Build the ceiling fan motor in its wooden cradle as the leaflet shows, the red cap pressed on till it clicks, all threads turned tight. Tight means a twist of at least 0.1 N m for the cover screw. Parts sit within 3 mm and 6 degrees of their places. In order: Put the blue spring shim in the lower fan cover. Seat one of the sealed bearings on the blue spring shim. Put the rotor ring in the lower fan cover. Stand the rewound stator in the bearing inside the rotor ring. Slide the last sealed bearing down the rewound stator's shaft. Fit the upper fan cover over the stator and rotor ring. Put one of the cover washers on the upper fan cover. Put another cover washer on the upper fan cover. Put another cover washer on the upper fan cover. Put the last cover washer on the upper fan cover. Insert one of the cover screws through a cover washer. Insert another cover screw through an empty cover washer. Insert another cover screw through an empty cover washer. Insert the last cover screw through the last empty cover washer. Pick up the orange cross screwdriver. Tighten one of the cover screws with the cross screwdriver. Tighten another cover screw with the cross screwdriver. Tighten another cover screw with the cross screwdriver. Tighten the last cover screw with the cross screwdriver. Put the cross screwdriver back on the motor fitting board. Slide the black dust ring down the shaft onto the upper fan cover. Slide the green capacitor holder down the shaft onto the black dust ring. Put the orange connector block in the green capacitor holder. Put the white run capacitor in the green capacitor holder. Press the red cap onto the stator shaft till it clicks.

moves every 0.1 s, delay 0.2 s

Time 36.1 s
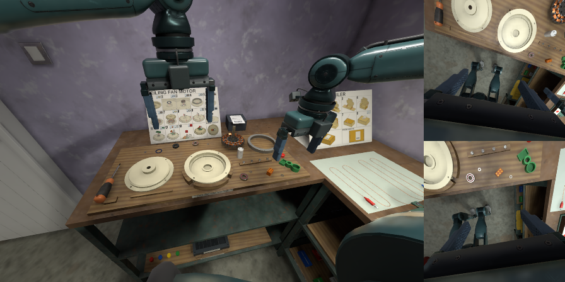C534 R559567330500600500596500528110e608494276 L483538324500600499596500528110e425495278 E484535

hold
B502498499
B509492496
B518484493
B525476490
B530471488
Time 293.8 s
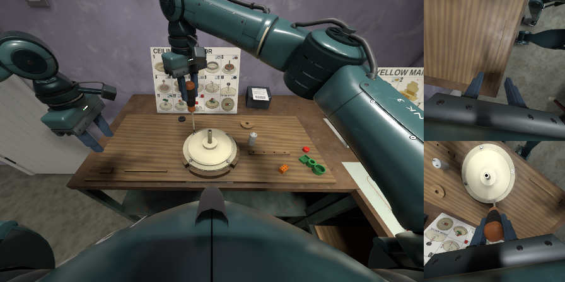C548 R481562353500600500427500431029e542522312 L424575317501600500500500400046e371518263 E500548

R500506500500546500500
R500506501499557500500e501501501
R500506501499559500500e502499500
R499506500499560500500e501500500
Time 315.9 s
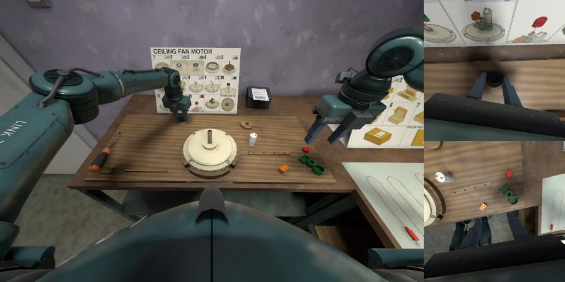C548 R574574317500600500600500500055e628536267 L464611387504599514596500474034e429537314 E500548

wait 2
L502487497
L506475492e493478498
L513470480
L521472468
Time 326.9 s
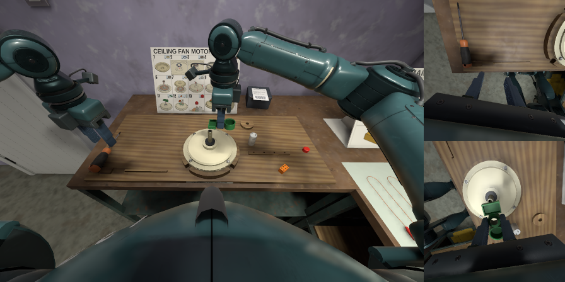C548 R504574336500600499507501600025e576535312 L424574317500600499597500474044e371518264 E500548

hold
R499503500
hold
R500500500
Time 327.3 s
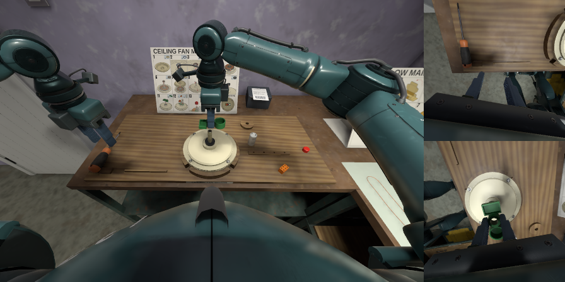C548 R498575337500600500500500600025e568534314 L424574317500600499596500474044e371518264 E500548

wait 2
R499507498
R498514496e501504500
R499515497500499500500
R500511499
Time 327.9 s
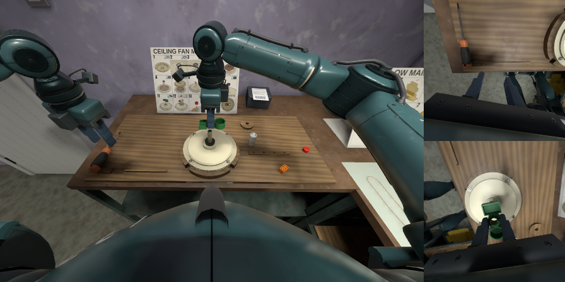C548 R498576337500600500500500600025e568535314 L424574317500600500596500474044e371518264 E500548

R500506499
R500502500
hold
hold
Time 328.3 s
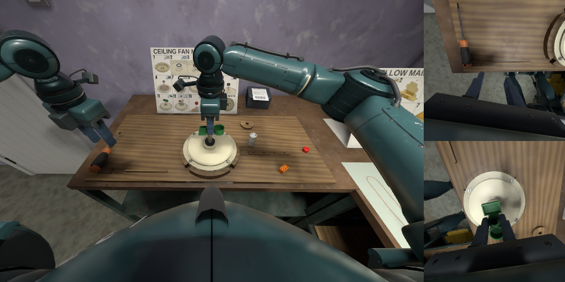C548 R498581336500600500499500600025e569537314 L424574317500600500597500474044e371519264 E500548

R500509500
R500517500
R500522500
R500521500
R500517500
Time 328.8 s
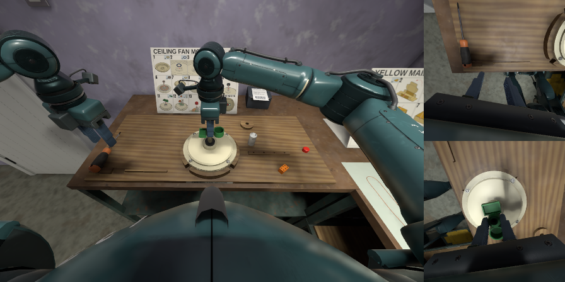C548 R498585336500600500499500600025e569539314 L424574317500600500597500474044e371519264 E500548

R500511500
R500505500
hold
hold
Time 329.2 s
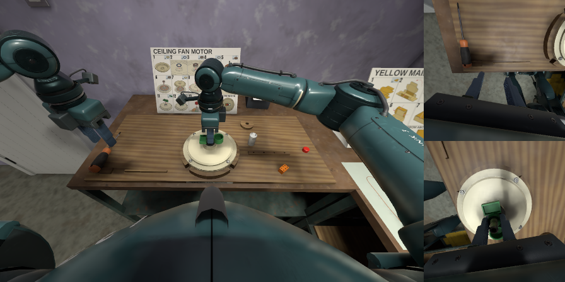C548 R498592336500600500499500600025e569543313 L424574317500600500597500474044e371519264 E500548

R500501500500501500519
hold
hold
hold
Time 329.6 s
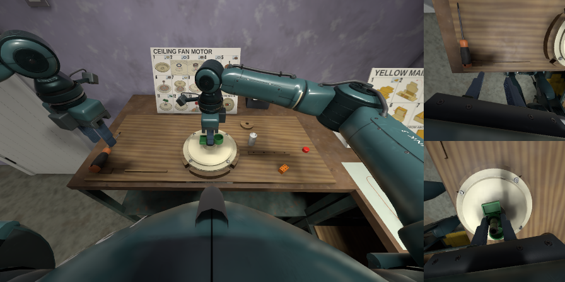C548 R498592336500600500500500600032e570543313 L424574317500600500597500474044e371519264 E500548

hold
hold
R500493500
R500481500
R505472498500502500500
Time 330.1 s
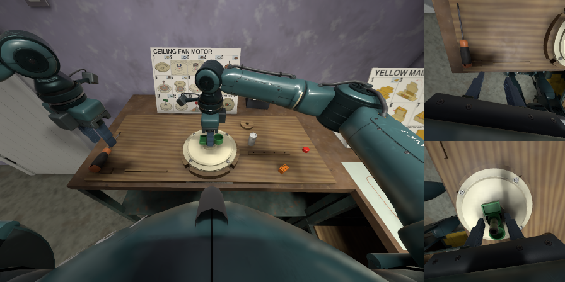C548 R498592336500600500500500600044e570543313 L424574317500600500596500474044e371519264 E500548

R516470495500506500500
R529481491500512500500e528489495
R539499488499517500500
R545513486499520500500
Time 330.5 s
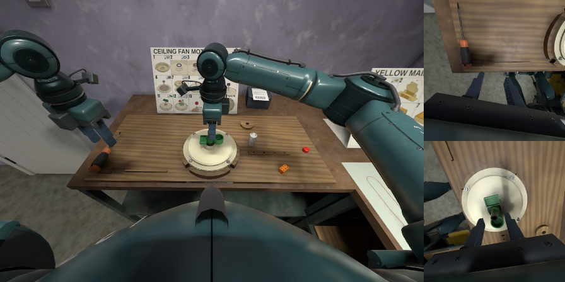C548 R501582335500600500504500600044e572539313 L424574317500600500596500474044e371519264 E500548

R546516485500520500500
R547516485500520499500
R546516485500520499500
R546516486499520500500
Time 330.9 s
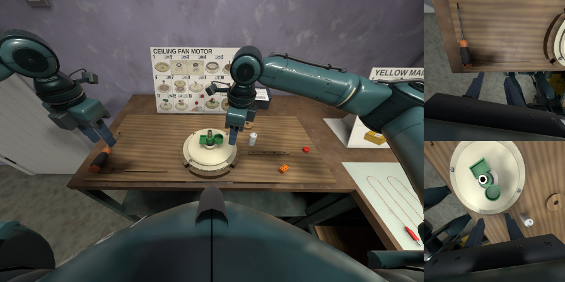C548 R519585329499600500532500595044e591540307 L424574317500600499596500474044e371519264 E500548

R547516485499520500500e540505467
R547516485500520499500e537501465
R546516485500520499500
R543515487500519500500
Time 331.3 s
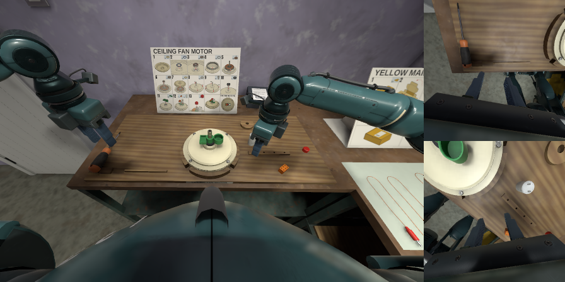C548 R539592322499600500558500581044e609544294 L424574317500600500596500474044e371519264 E500548

R536513489500516500500
R526513492500511499500
R514513495499506499500
R506510498
